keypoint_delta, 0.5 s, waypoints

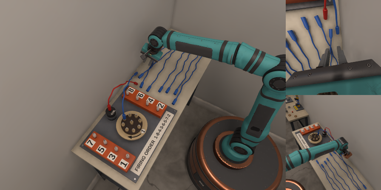R 44 893 803, -21 97 15, -86 -25 44, 24. Camera 1014, 2 84 54, 100 -2 0

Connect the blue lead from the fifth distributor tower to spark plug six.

R485534504496498513504494524
